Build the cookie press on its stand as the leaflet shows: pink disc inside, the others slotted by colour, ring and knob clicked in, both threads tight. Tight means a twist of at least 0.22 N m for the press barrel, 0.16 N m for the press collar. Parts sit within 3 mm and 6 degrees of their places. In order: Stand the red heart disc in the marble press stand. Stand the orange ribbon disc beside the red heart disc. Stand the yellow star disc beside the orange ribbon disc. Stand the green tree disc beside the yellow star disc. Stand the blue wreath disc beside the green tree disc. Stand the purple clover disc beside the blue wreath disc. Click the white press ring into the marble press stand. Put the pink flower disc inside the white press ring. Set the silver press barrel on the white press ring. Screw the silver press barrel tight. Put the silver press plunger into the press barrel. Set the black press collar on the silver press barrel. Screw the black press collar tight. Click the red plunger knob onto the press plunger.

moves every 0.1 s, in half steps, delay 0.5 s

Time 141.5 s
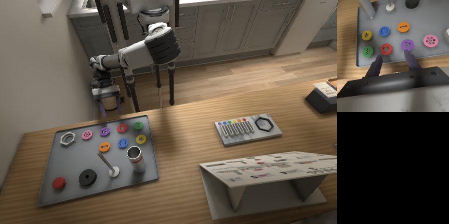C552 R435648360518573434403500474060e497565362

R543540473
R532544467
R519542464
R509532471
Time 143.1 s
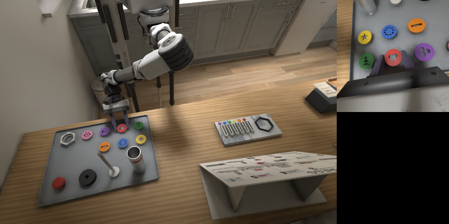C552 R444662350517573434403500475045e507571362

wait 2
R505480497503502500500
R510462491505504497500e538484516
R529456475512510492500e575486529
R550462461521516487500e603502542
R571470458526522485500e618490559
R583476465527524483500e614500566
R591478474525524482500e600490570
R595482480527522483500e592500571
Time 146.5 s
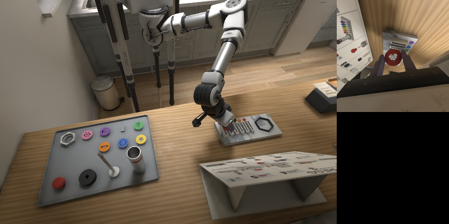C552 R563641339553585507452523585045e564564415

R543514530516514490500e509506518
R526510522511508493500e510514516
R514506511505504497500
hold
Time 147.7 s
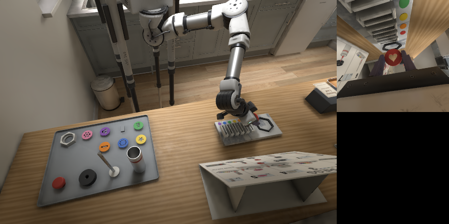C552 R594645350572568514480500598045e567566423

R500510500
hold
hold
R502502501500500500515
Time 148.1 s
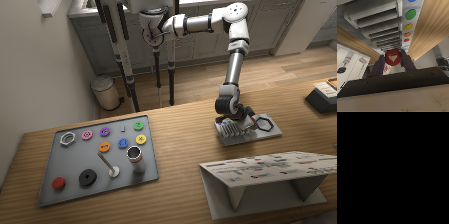C552 R593651349571569514481500598045e568570421

hold
hold
hold
R500500500
hold
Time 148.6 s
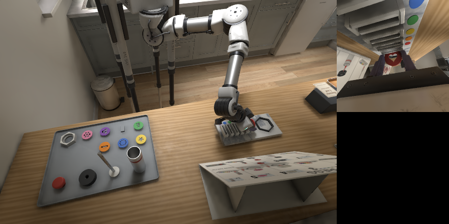C552 R593653349571569514481500598045e568571420

R491492498
R478480495
R454470493495496506500
R425468493490492515500
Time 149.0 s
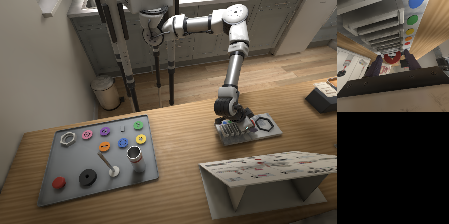C552 R594654349571569514481500598060e568571420

R401474494486490523500
R389484493483488527500
R383492494481488529500e506514505
R381498493482486532500
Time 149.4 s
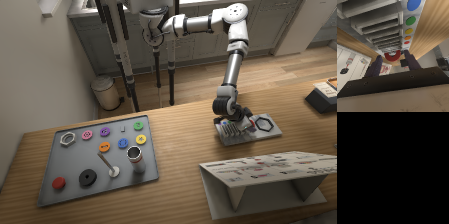C552 R590651348571569513481500598060e568570420

R380500494482486532500
R380500494480486530500
R380502494480488530500
R381504493480488530500
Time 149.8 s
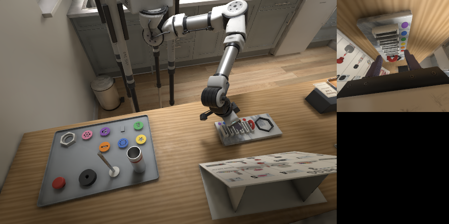C552 R570646347558581510473507596060e567568421

R381504493482488532500
R380504491482488532500
R380504491482486532500
R380504491480486530500e499542479
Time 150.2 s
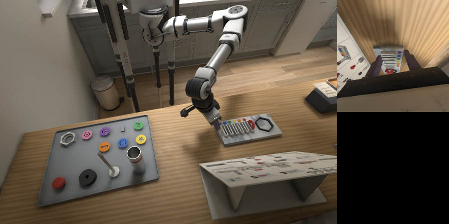C552 R545646346539592502462514592060e568572421

R380504491480488530500e495546472
R381504490480488530500
R381504490480488530500
R383504491480488530500
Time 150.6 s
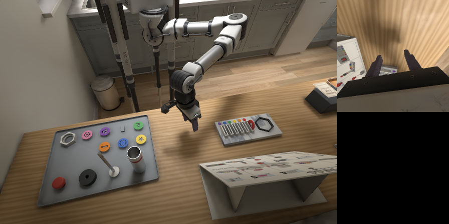C552 R521646344518598492451516586060e569577418

R383504491480488530500
R382504488480486530500
R384506487480486530500
R384508487480488530500
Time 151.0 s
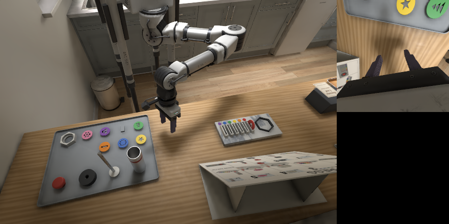C552 R496647342499598479440516578060e568586412

R385508485480488530500e460568448
R383510484480488530500e453576448
R393512482481488529500
R407514480484490526500
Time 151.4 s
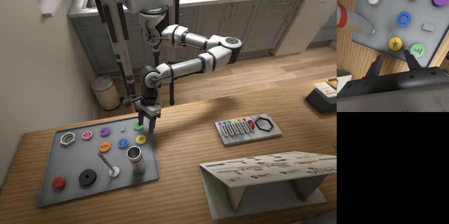C552 R472648340481592465430513570060e564594404

R430516481486492520500
R452514483489494514500
R472510490494496508500
R488504495
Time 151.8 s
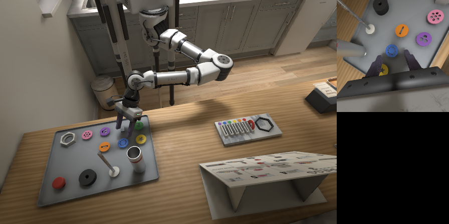C552 R448650337467580451422506562060e556607393

hold
hold
R495512491
R490524481499498502500
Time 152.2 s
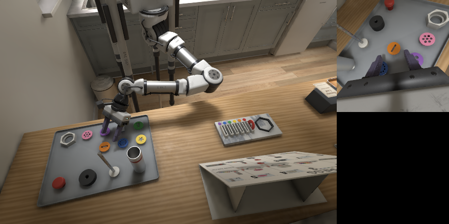C552 R434652334460571442418500558060e547620386

R483534473
R480536471
R482530475
R488522483502500501460
R495510491500500500460
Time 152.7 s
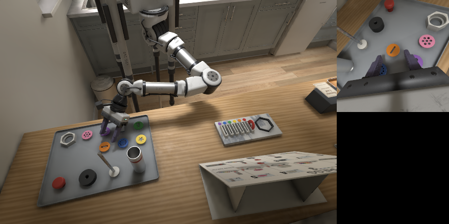C552 R433653333460571442418500557060e545622386

R498502496500502500460
hold
hold
R500500500500500500460
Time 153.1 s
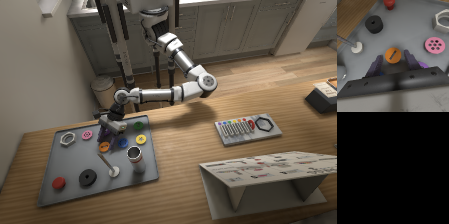C552 R429660327460570441418500557060e541626384

R500500500500500500490
R499500502500500500490
R500500500500500500490
R500500500
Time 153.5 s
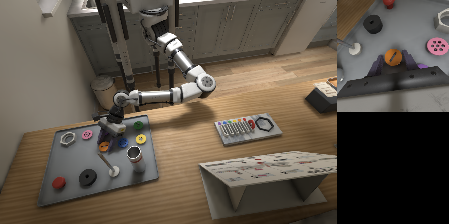C552 R429662326459570442418500557046e540626383

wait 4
R504482501500500497500
R515462504502502494500
R545452509509506486500e530434499
R579456511515510479500e549412512
R602466515519512474500
R612476518519512471500
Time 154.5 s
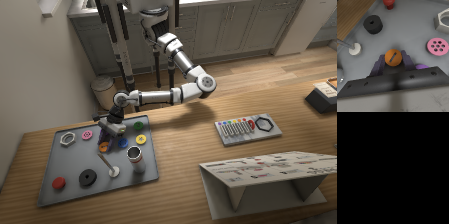C552 R429662326459570442418500557045e540626383

R617480519520512470500
R618484517520514470500
R619486516521514471500
R621490517521512471500
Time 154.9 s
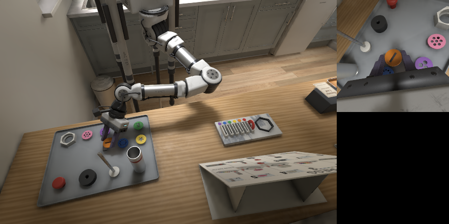C552 R437653327464576447420504560045e546615384

R621490517519512471500
R620490519519512471500
R621490517520512470500
R621492517520512470500
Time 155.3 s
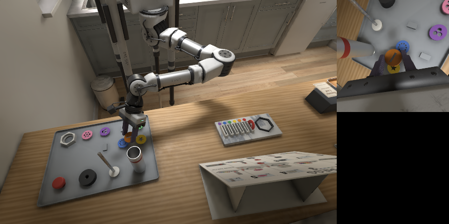C552 R461649331476589460428511568045e557599393

R621492517520514470500
R621492517519514471500e512468536
R621492517519512471500
R621494517519512471500
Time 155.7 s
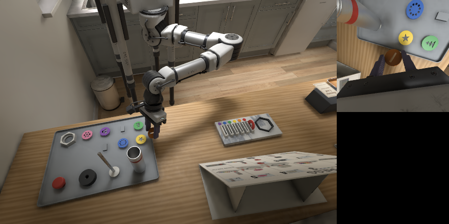C552 R485646335492596474437515576045e563588403

R619494516520512470500
R621494514520512470500
R621494514519512471500
R619496516519512471500
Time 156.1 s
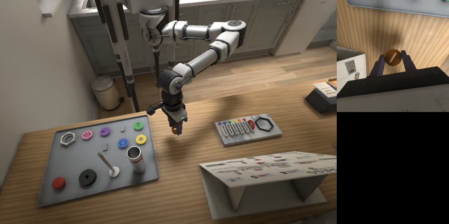C552 R510645338510599487448516584045e566580411

R619498516517512470500
R621498514517512470500
R619500513519512471500
R615504512519514471500
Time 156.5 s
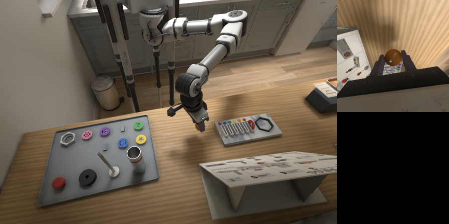C552 R535643341530595499459514590045e567573417

R603512513517512473500e502504501
R588516510515510476500e503508500
R563518505510508482500
R540514502505506488500
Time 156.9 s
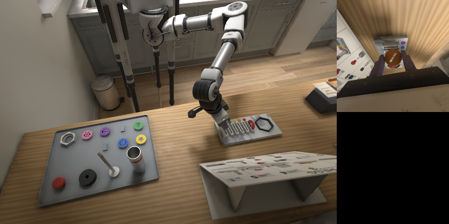C552 R560643345549587507469509595045e567568420

R520510501502504494500
hold
hold
hold
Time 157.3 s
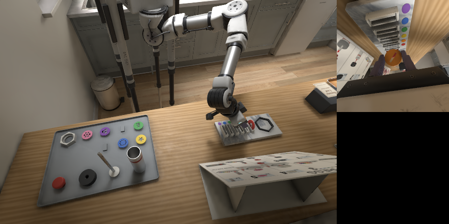C552 R582645347565575513478502598045e567568421

hold
R497510500
R497520500
R499526502
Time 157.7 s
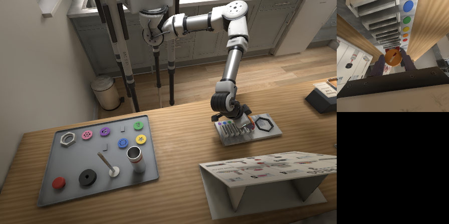C552 R587647348569571513481500598045e567568420

R500524500
R500520500
R500514500
R500508500
hold
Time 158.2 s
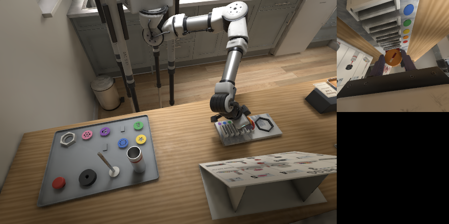C552 R587649348569571513481500598045e567569420

hold
R500500500500500500515
hold
hold
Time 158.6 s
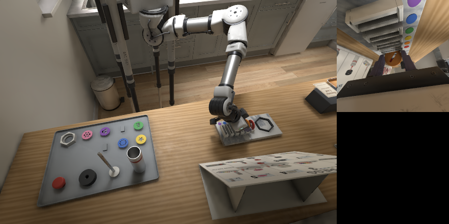C552 R587653348569571513481500598045e568572419

hold
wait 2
R491492498
R478478495
R455468494496498507500
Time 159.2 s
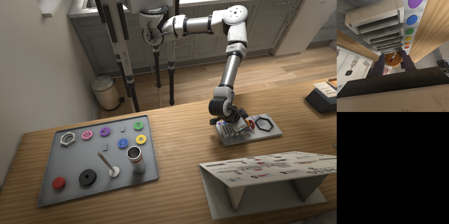C552 R587653348569571513481500598052e568572419

R431468495492494519500
R414474497487490528500
R406484497483488533500
R403492498483488536500
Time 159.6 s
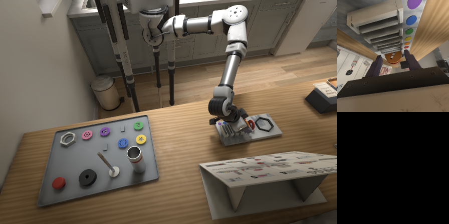C552 R586652348569571513481500598060e568571419

R403496498483490536500
R402498499483490536500e513528519
R401500501483488536500
R402502499483488536500
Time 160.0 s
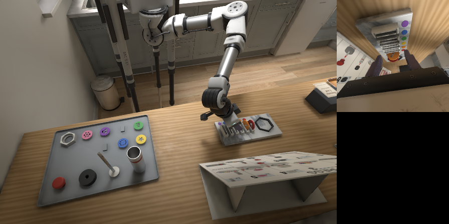C552 R571646347558581511476504597060e567568420

R403504498482488534500
R402504499482488534500
R400504498483490536500
R402504496483490536500
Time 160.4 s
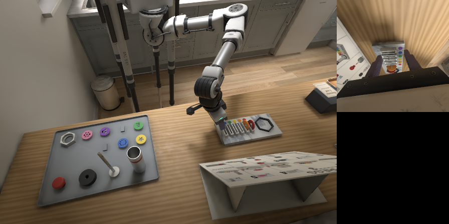C552 R551645346536593504467509594060e569571424

R402504496483490536500
R402504496483488536500
R402506496483488536500
R403508495482490534500
